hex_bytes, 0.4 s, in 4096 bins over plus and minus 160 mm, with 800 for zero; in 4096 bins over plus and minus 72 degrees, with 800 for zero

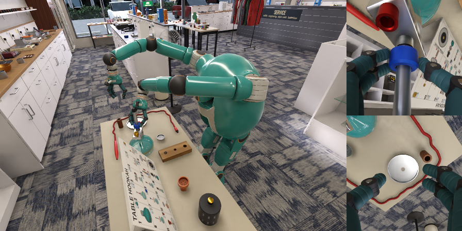R -372 503 944, -1 100 0, -95 -1 31, 51, tips 0 -35 146, 12 34 146, -12 34 147. L -240 603 775, -22 82 -52, 93 1 -38, 35, tips 0 26 146, 12 -27 146, -12 -26 146. Base. Camera 818, -2 58 81, 100 4 0

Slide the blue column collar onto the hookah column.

8008008008008008009798008008008008008008008008008337F8851800800800D6E8007EC7FA8008117F48008127FF800800800
